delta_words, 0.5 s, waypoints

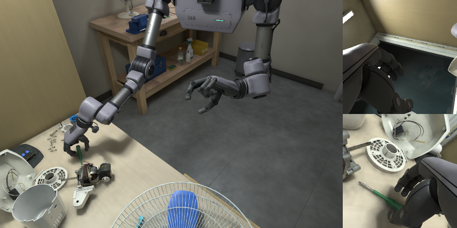R -433 748 649, 0 100 1, -90 0 -43, 36, tips 15 21 124, 23 72 125, 5 72 125, -11 40 66, -27 38 59. L 58 436 562, -72 37 -58, 64 69 -35, 44, tips 15 -17 124, 23 -77 125, 5 -77 125, -11 -40 66, -27 -37 60. Base. Camera 797, -3 65 76, 100 4 0

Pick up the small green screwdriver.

R down 11 near 1 tipaway 0 close 1t500501500i500500500m500500500r500500500l500500500 L right 0 tipaway 0 open 1t500501500i500500500m500500500r500500499l500500500
